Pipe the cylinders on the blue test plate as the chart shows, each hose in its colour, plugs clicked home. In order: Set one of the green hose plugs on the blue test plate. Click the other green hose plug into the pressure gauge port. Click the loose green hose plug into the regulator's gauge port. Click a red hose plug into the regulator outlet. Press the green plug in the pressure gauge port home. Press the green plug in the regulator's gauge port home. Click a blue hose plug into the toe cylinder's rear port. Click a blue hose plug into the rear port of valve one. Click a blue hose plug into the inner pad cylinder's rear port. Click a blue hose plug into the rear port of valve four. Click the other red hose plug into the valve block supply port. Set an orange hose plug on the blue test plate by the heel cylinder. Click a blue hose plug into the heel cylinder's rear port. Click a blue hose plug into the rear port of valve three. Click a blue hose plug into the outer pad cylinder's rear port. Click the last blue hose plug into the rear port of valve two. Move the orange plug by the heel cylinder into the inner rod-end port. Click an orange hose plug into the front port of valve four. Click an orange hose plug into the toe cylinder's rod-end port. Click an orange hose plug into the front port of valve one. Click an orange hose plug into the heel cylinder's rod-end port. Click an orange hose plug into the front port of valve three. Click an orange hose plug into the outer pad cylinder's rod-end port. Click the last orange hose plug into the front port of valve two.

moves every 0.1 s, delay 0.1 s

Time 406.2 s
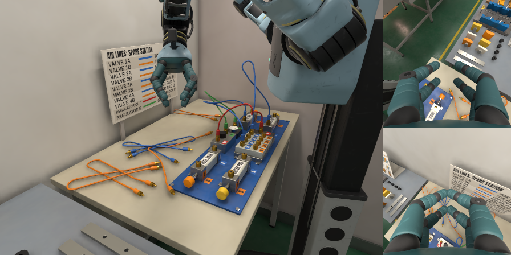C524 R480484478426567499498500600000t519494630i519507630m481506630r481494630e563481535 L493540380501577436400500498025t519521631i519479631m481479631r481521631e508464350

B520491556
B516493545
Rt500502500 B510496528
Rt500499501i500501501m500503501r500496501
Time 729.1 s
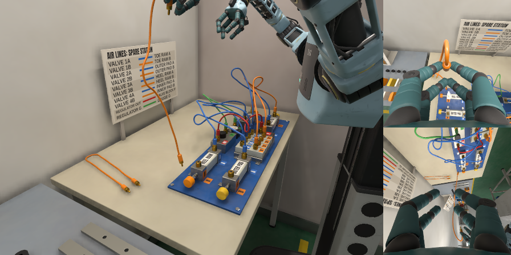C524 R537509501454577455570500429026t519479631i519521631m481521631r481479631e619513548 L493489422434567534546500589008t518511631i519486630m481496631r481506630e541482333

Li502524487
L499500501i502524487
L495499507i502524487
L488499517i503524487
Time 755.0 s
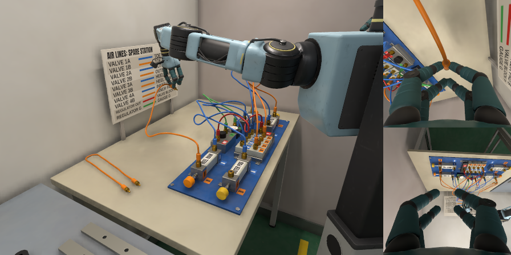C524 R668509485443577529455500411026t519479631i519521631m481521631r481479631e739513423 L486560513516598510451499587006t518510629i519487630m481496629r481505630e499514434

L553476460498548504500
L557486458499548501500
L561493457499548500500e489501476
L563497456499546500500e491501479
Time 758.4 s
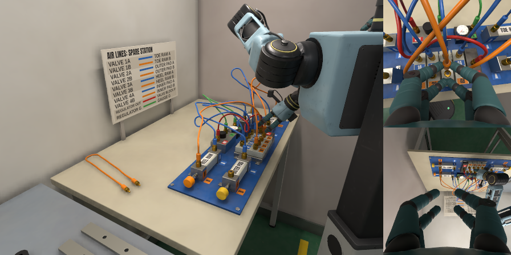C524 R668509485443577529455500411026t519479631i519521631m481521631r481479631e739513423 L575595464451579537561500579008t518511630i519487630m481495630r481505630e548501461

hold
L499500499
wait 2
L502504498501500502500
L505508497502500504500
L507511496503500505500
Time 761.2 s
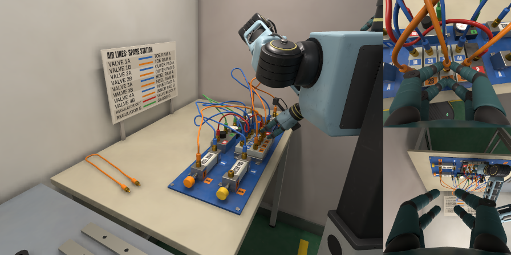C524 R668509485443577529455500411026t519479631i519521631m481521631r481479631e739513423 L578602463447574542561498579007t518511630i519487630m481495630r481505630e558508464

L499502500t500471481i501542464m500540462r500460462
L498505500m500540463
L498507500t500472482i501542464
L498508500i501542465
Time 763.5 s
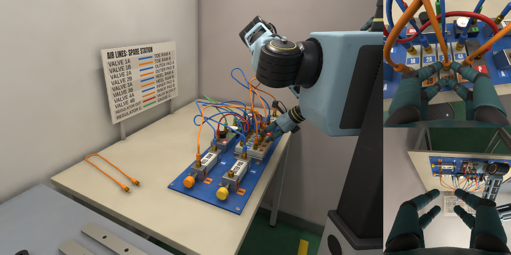C524 R668509485443577529455500411026t519479631i519521631m481521631r481479631e739513423 L578605463447574542561498580013t519513629i519484630m481492630r481508630e559510464

Lt500505501i500495501m500490501r500510501
Li500500501m500494500
L499499499r500503500
Li500502500
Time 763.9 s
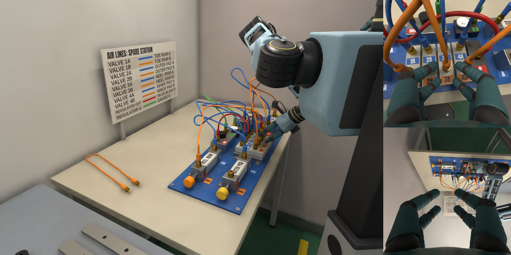C524 R668509485443577529455500411026t519479631i519521631m481521631r481479631e739513423 L578605463447574542561498580028t519522631i519477631m481481631r481519631e558510464

Lm500499500
hold
L501499498
L503497495
L511492489
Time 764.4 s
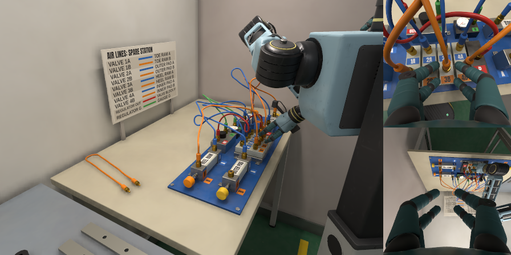C524 R668509485443577529455500411026t519479631i519521631m481521631r481479631e739513423 L578604463447574542561498579026t519521631i519479631m481479631r481521631e558510464

L520484482499500499500
L529467476497500496500
L534449473494500492500
L528433477488500485500
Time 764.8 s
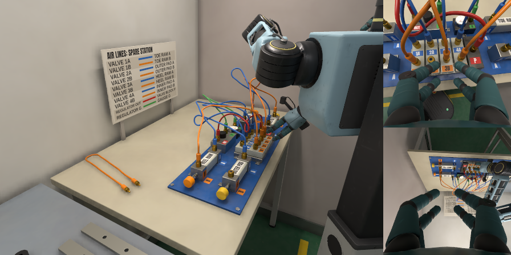C524 R668509485443577529455500411026t519479631i519521631m481521631r481479631e739513423 L585598458449576540561498579026t519521631i519479631m481479631r481521631e561509464

L519424484483500479500
L508420492480500475500
L501419497478500472500
L497419500477500471500
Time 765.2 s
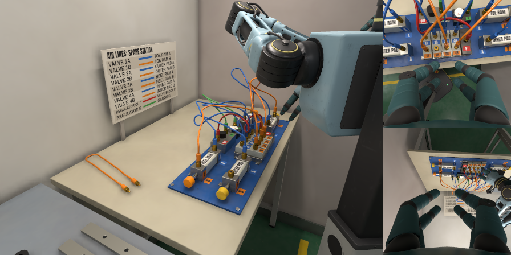C524 R668509485442577529455500411026t519479631i519521631m481521631r481479631e739513423 L592574452469592525560499580026t519521631i519479631m481479631r481521631e544498460

L496420501477500471500
L496425502480501474500e446507468
L497433501483501478500e464504475
L497448501488501485500
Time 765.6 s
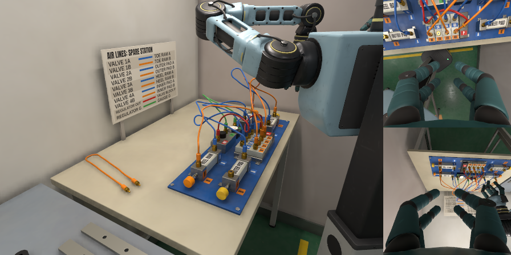C524 R668509485443577529455500411026t519479631i519521631m481521631r481479631e739513422 L592548452499600501561500580026t519521631i519479631m481479631r481521631e518499448

L498463500492500490500
L499479500
hold
L499496499499500499500
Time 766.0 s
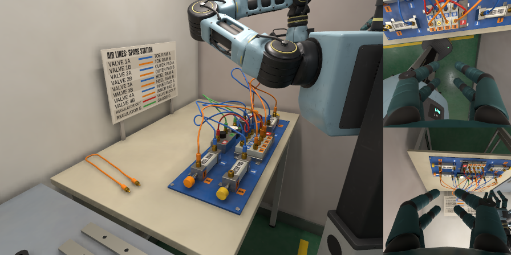C524 R668509485443577529455500411026t519479631i519521631m481521631r481479631e739513422 L592536452511599492561500579026t519521631i519479631m481479631r481521631e513499444

hold
hold
hold
B501500503
B504501511
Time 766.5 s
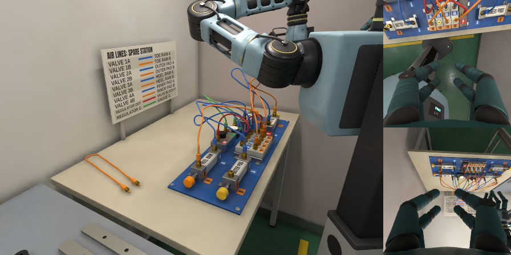C524 R668509485443577529455500411026t519479631i519521631m481521631r481479631e739513422 L592536452511599491561500579026t519521631i519479631m481479631r481521631e513499444

B509503522
B514504534
B519506546
B522507556
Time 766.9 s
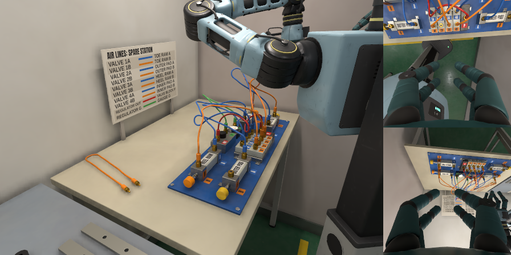C524 R661509491441576525460500408026t519479631i519521631m481521631r481479631e735513433 L587536454512599492556500583026t519521631i519479631m481479631r481521631e508499441

B525508564
B528509570
B530510575
B531511577
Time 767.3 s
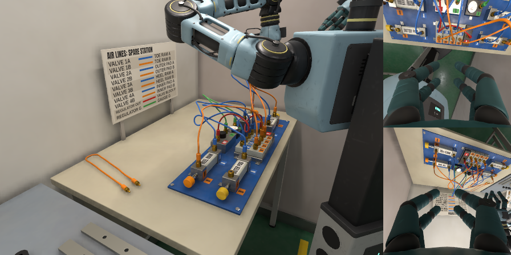C524 R636509508437577514478500402026t519479631i519521631m481521631r481479631e719513465 L570536458513599494540500592026t519521631i519479631m481479631r481521631e495499430

B531511578
B530511577
B529510574
B527509569
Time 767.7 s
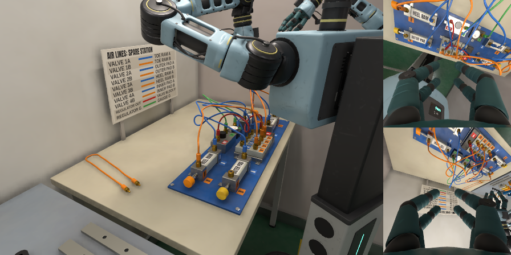C524 R600510522436577499501499400026t519479631i519521631m481521631r481479631e692513499 L548536458514599497517500598026t519521631i519479631m481479631r481521631e481499413

B525508562
B521507553
B517505543
B513504532
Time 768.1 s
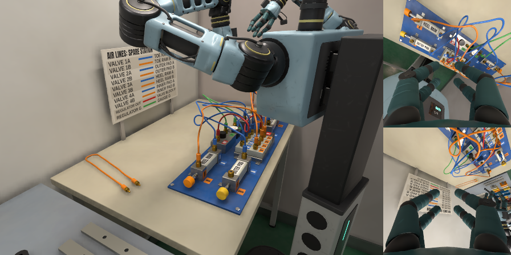C524 R570509527437577487520499402026t519479631i519521631m481521631r481479631e665513521 L530536454514599500499500600026t519521631i519479631m481479631r481521631e473499398

B508503521
hold
hold
hold
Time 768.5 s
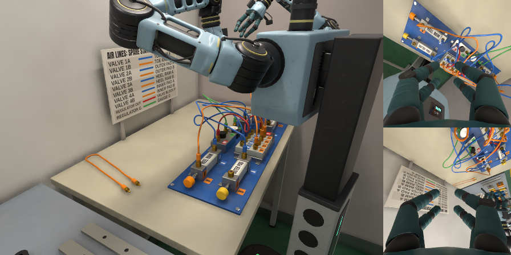C524 R558509527438577483526500404026t519479631i519521631m481521631r481479631e654513528 L524536452514599501492500600026t519521631i519479631m481479631r481521631e471499392

hold
hold
hold
hold
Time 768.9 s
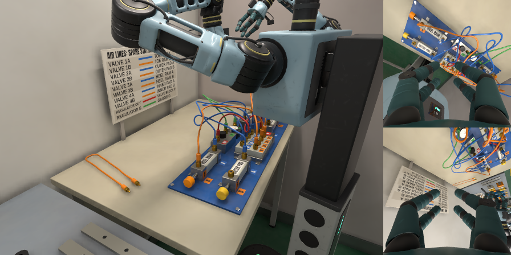C524 R559509527438577483526500403026t519479631i519521631m481521631r481479631e654513528 L525536452514599501492500600026t519521631i519479631m481479631r481521631e471499392

hold
hold
hold
hold
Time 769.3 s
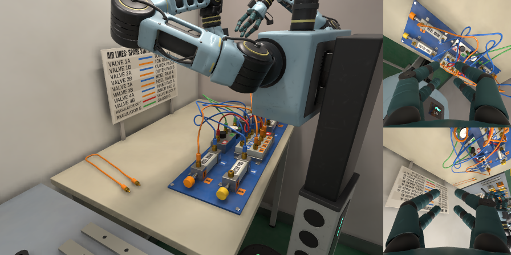C524 R559509527438577483526500403026t519479631i519521631m481521631r481479631e654513528 L525536452514599501492500600026t519521631i519479631m481479631r481521631e471499392

hold
L494500495500501499500
L487499491500502498500
L472499484500504496500
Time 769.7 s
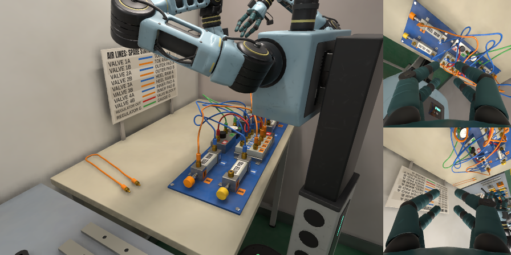C524 R559509527438577483526500403026t519479631i519521631m481521631r481479631e654513528 L524536452514599501492500600026t519521631i519479631m481479631r481521631e471499392

L458499476500506495500
L442499468500509492500
L431499463500512490500
L425499460499514488500
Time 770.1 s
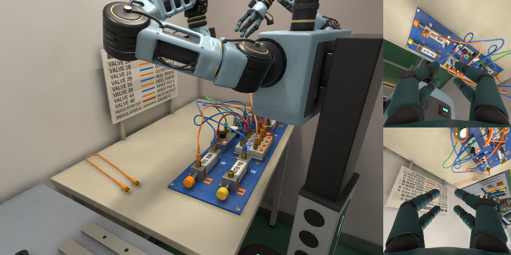C524 R559509527438577483526500403026t519479631i519521631m481521631r481479631e654513528 L512536446521598500498500600026t519521631i519479631m481479631r481521631e469506380

L425499459499515487500
L431499463498515488500e506511473
L439500467497515489500e508492481
L444501471497514490500e511473486
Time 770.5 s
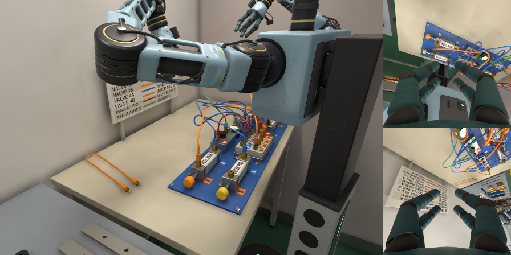C524 R559509527438577483526500403026t519479631i519521631m481521631r481479631e654513528 L488535433535594496514499599026t519521631i519479631m481479631r481521631e470514365

L444507471496515489500e512460495
L441514470496515488500e512455505
L443529470495515488500e505467516
L449545472495516488500e497485525
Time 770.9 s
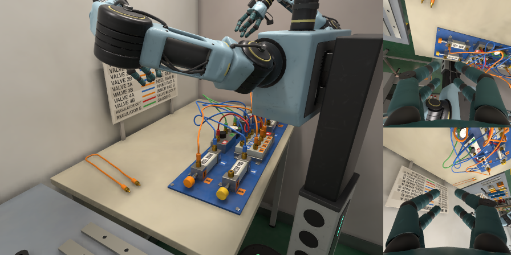C524 R559509527438577483526500403026t519479631i519521631m481521631r481479631e654513528 L470537424547587485531500595026t519521631i519479631m481479631r481521631e474504363

L462561480493517488500e489506532
L475573487493518488500e484520537
L487580494492518489500
L493583497492517489500
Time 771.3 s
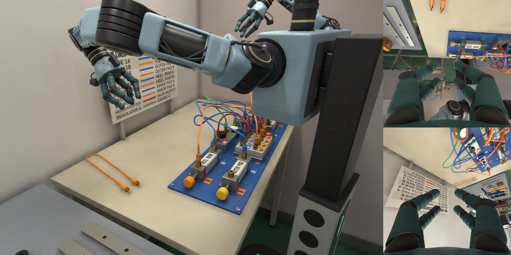C524 R559509527438577483526500403026t519479631i519521631m481521631r481479631e654513528 L456555417556577470548499588026t519521631i519479631m481479631r481521631e471503372

L496584499492516491500e488540546
L497584499493515491500e492547548
L498579499494512493500
L498572499496509495500
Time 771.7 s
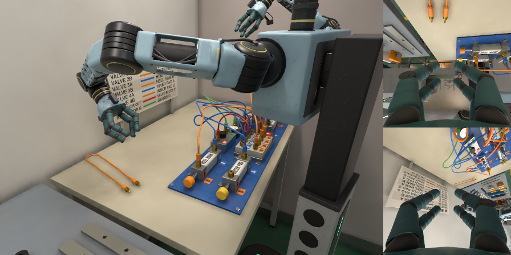C524 R559509527438577483526500403026t519479631i519521631m481521631r481479631e654513528 L453581416558566453563500578026t519521631i519479631m481479631r481521631e467515387

L499556499498506498500
L500539499
L501522499
L501511499
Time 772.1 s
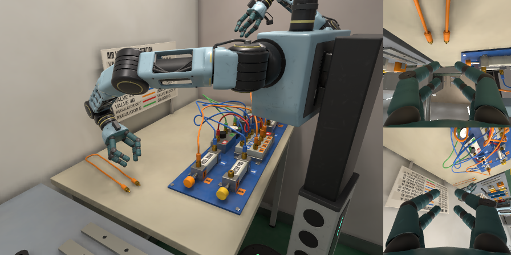C524 R559509527438577483526500403026t519479631i519521631m481521631r481479631e654513528 L452601415558561446569499573026t519521631i519479631m481479631r481521631e467529398

hold
hold
hold
hold
L502503498t500498500i500504499m500503499r500496499
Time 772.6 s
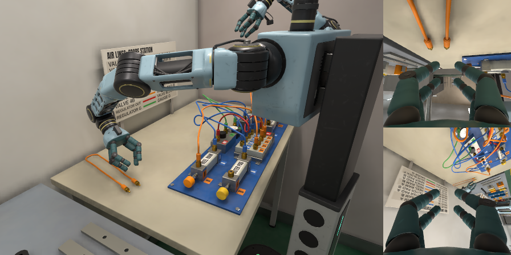C524 R559509527438577483526500403026t519479631i519521631m481521631r481479631e654513528 L452604415557562446569500572026t519521631i519479631m481479631r481521631e467530399

L503509497t500489497i500517494m500517494r500482494
L504519495500501500500t500496499i500508498m500508498r500491498e502516502
L505527494t500486495i500521491m500521491r500479491
L505530494t500504502i500493503m500493503r500508503
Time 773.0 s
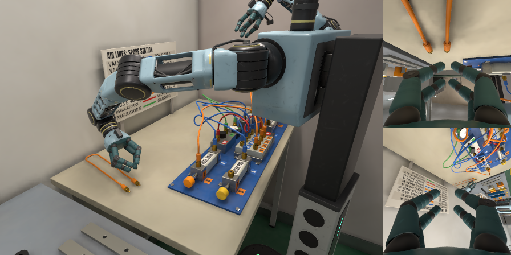C524 R559509527438577483526500403026t519479631i519521631m481521631r481479631e654513528 L453608415557562445569500572009t519514629i519489628m481489628r481510628e468532399

L504528496
L502521497
L502513499
L501506499
